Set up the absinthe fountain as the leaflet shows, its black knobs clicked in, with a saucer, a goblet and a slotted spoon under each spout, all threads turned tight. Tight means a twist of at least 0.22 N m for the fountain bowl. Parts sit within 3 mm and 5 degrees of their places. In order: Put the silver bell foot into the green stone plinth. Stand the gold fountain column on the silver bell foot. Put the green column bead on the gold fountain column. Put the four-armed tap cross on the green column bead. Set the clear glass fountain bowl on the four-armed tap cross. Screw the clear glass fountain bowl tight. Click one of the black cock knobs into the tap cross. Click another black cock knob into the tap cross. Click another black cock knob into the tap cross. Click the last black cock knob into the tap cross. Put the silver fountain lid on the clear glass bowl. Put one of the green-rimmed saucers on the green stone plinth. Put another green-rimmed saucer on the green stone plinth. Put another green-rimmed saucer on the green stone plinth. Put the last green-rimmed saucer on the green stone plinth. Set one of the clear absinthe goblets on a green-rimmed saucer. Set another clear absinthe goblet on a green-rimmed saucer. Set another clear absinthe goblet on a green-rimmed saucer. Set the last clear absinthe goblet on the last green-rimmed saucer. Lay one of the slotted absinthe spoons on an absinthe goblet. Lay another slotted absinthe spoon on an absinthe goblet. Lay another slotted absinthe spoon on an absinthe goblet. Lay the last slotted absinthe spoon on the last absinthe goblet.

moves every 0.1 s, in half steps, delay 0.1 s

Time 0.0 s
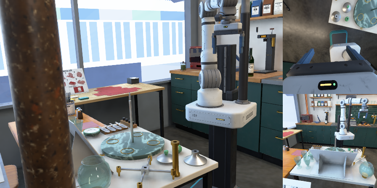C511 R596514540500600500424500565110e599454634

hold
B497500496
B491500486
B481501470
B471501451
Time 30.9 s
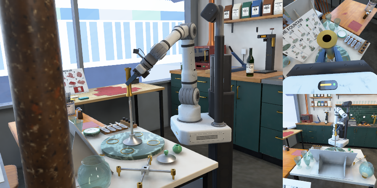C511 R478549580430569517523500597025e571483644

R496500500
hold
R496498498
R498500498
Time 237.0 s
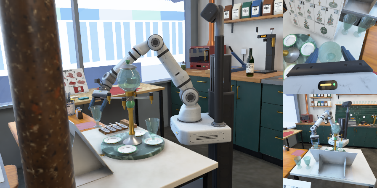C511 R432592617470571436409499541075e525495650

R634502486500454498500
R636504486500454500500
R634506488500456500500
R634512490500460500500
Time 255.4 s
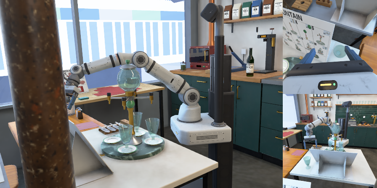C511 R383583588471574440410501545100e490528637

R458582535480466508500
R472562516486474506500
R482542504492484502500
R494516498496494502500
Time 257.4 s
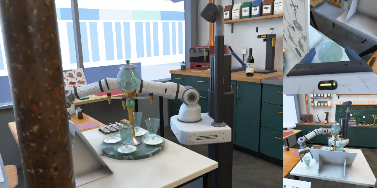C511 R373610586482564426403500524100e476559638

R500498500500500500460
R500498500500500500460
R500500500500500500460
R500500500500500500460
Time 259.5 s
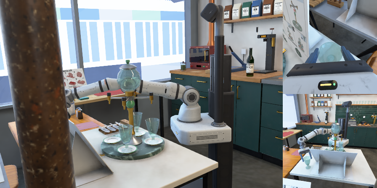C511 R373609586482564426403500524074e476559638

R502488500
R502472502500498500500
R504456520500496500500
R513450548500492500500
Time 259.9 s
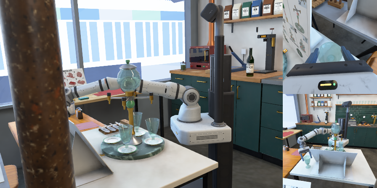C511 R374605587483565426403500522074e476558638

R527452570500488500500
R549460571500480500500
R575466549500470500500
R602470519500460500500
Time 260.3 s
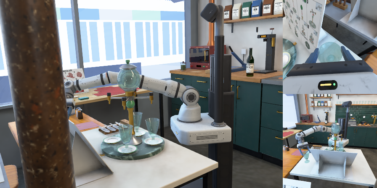C511 R382597600493564424400500510074e479547645

R620470492500454500500
R630470478500452500500
R632476474502454498500
R632482474502456498500
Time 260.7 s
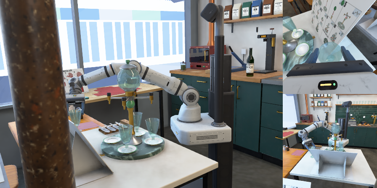C511 R403592598513564424401500483074e485534645

R632496474500458500500
R630510474500460500500
R626524474500464498500
R620528474500466498500
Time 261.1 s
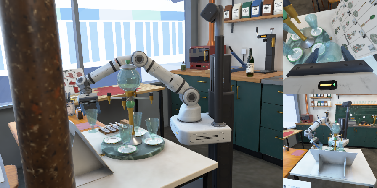C511 R432593592535564432411500455074e497518640

R604528481500470500500
R582520487502474500500
R554514493502484500500
R524506496500492500500
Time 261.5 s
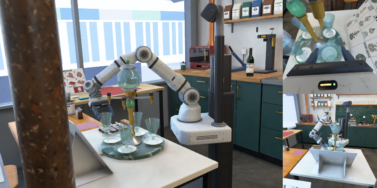C511 R449597589546565439420500440074e502513636

hold
R500498500
hold
R504500498
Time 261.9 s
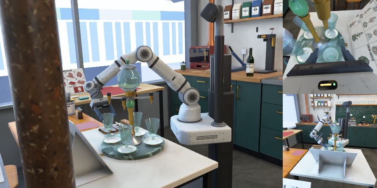C511 R449597589546564439420500439074e503512636

R514504484
R526512470
R528518468
R520520478
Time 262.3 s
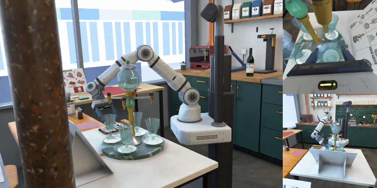C511 R453600584546565439420500439074e504511634

R508520490500500498500
R504516496
hold
hold
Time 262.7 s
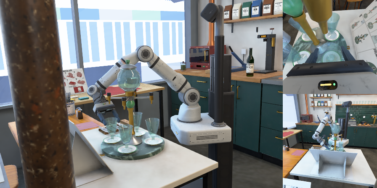C511 R454603583547564439421500439074e503512633

hold
R500500500500500500500
hold
hold
hold
R500500500500500500526
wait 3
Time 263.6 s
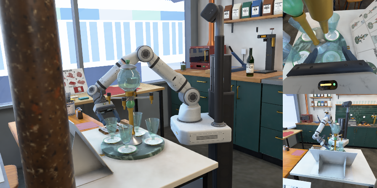C511 R454603583547564439420500439091e503512633

hold
hold
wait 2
R484498520
R469496540
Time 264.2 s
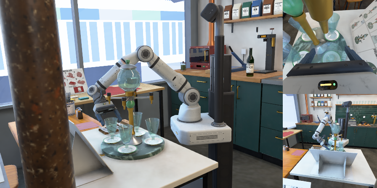C511 R454603584547564439421500439100e503513634

R457496559502500502500
R455496567504500502500
R451502585510502508500
R449512603518504514460
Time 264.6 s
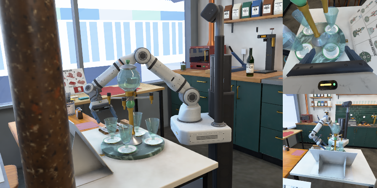C511 R444602597545567441420500440100e499516640

R454522615524504518460
R456528619526504520460
R458534621526504520460
R460536623528504520460
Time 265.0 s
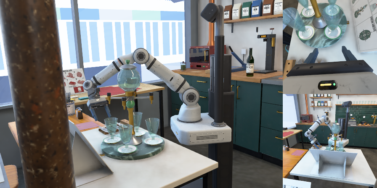C511 R435607621534581452418500442072e498516648

R462540623532504522460
R464544621536504525467
R466556613538504527500
R469562600540504527500
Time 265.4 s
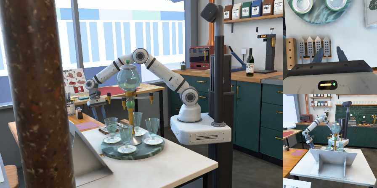C511 R429615642521592468417500444040e498516653

R479564568530504520500
R488554534518502512500
R496534512
R500514502504500502500
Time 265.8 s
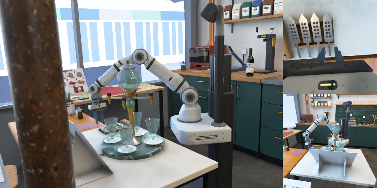C511 R425627654510598485416500446030e498517655

hold
hold
hold
hold
R500514504
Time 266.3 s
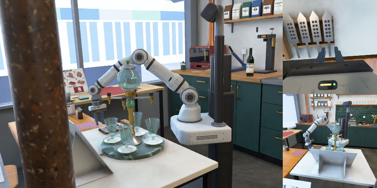C511 R425627654510598486416500446030e497518654

R500528508
R500534508
R500526504
R500514502
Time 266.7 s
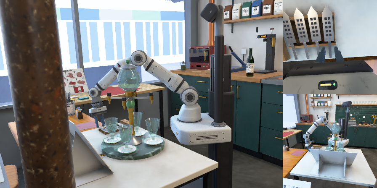C511 R425633655510598486416500446030e495520655

hold
hold
R500498500500500502470
hold
hold
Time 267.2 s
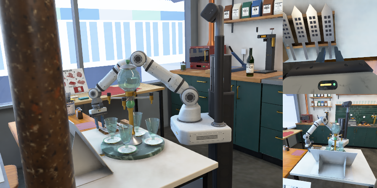C511 R425634655509599486416500446030e495520655

hold
hold
hold
hold
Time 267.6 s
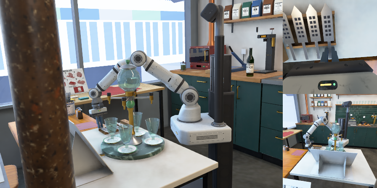C511 R425634655509599486416500446009e495520655

hold
R500480498500498500500
R502458494500496500500
R504432476500486500500
R507418454500474498500
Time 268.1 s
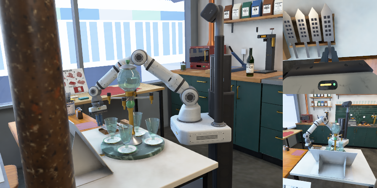C511 R426627654509599486418500443009e498517654

R509412430500462498500
R513414416500456498500
R515418404500450500500
R515424398500450500500
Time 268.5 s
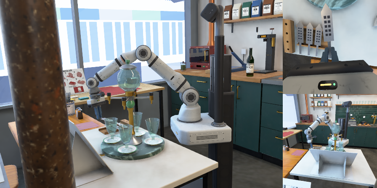C511 R427609638513599490438500421009e504510645

R514430394500452500500
R514436392498458498500
R514442388498464498500
R514452386498470500500
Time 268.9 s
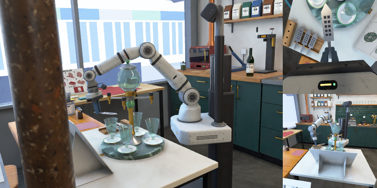C511 R430598619516599494462500408009e507508638

R514470384500478500500
R514490388500484500500
R511506406500488500500
R509510434498492500500
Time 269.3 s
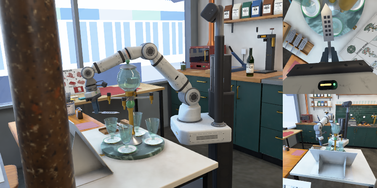C511 R433593594516599497477501403009e509510625

R506508466
hold
hold
hold
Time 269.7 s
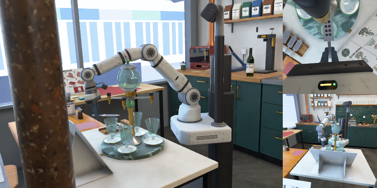C511 R433594590517599496478500402009e508510623

hold
R498512502
R498522502
R498526502
R500518500
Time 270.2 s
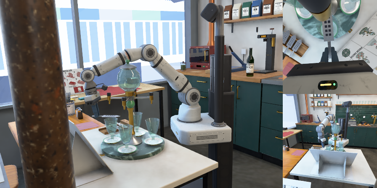C511 R433597590517599496478500402009e507511623

R502512500
R502510500
hold
R500502500
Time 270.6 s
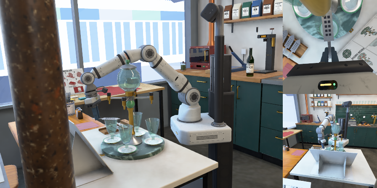C511 R433600590517599496478500402009e507512623

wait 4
R500500500
R500502500
hold
hold
R500502500500500500521
hold
hold
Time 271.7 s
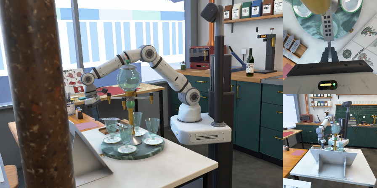C511 R433600590517598496478500402009e507512623

R500500500
hold
hold
hold
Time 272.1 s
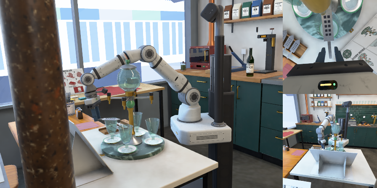C511 R433600590517598496478500402030e507512623

hold
R500474500
R500448504500502500500
R500434520500510500500
R501446542500520498500
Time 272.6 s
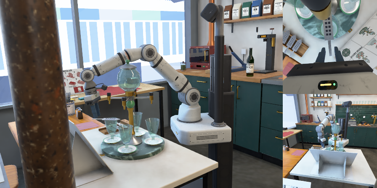C511 R433592591517599496476500403030e509510624

R499474572500530496500
R499504598500536494500
R500528614500536496500
R498540616500532500500
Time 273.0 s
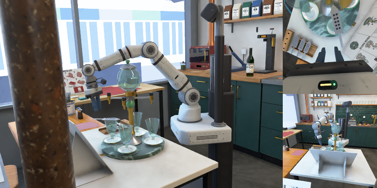C511 R433591609518598491455500411030e510506633

R500550614500532502500
R498554614500530502500
R500560612502530500500
R500564608502530500500
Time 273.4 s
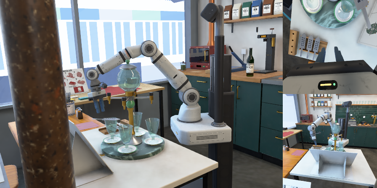C511 R433600629515598488439499421030e510505641

R499570604502530502500
R499574602502530502500
R501578596502528502500
R501578586502526502500
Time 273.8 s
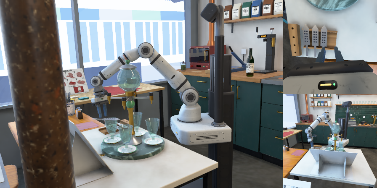C511 R433616652512598486422500437030e505509653

R501568562502520502500
R501552538502514500500
R500530516
hold
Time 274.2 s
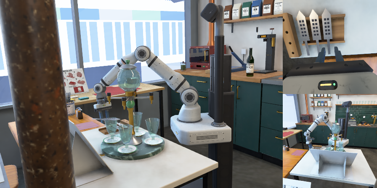C511 R433628661510598485416500446030e501514658

hold
hold
hold
R500514504
R500528508
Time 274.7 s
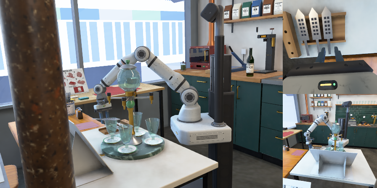C511 R433628661510598485416500446030e501514658

R500534508
R500526504
R502514500
hold
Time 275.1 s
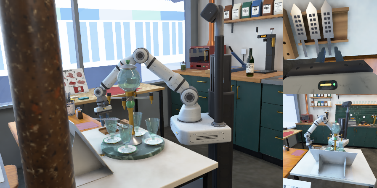C511 R433634662510598485416500446030e499517659

hold
R500498500500500502470
hold
hold
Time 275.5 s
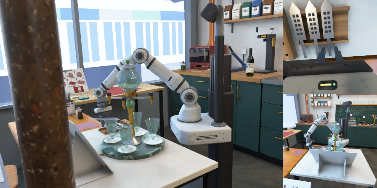C511 R433634662509599485416500446027e499516659

hold
hold
hold
hold
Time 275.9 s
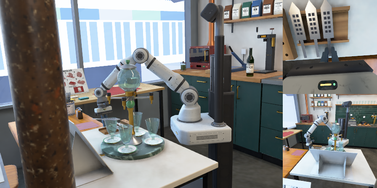C511 R433634662509599485416500446009e499516659

hold
R502480500
R506458496500504500500
R524434486500514500500
R544422473500524500500
R565412461500532500500
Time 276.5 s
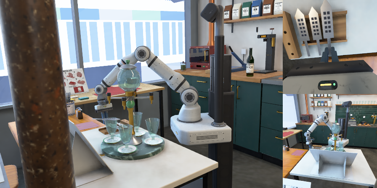C511 R436625661508599485413500451009e507508657

R577412453500538498500
R585418449498542498500
R589426449498546498500
R593432447498550500500
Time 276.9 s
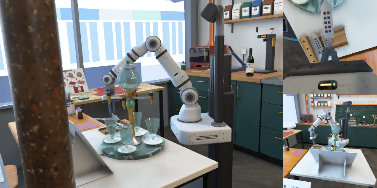C511 R451608651504599483403499476009e528494652

R597436445500552498500
R599444443500550498500
R601452441500542498500
R603470443498528498500
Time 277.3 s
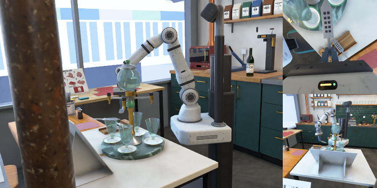C511 R470596640498599483401499511009e553485648

R601488445498514498500
R583504455498506500500
R560510467500504500500
R532508482
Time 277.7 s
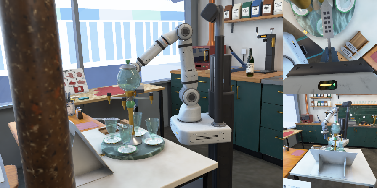C511 R489594630496598483402499521009e569483647

hold
hold
hold
hold
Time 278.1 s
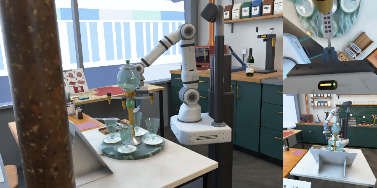C511 R491594629496599483402500521009e570483647

R500514502
R498526502
R498528502
R500520502
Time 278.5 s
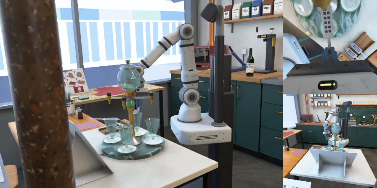C511 R491598629496599483402500521009e568483647

R502510500498500500500
hold
R500500500
hold
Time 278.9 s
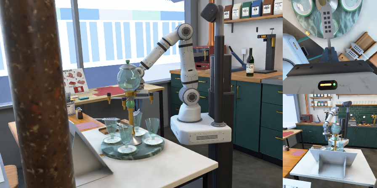C511 R491600629496598483402500521009e566483647

hold
R500500500500500500521
hold
hold
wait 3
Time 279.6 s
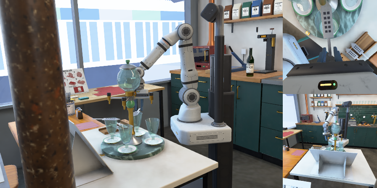C511 R491600629496598483402500521030e566483647

hold
hold
R500474500
R498448502502498500500
R488436516506492500500
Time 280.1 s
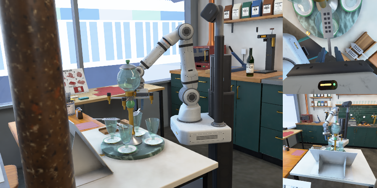C511 R491597629496598483402500521030e567483647

R474450534508484498500
R451482557510474498500
R435514575512466498500
R425542583510462500500
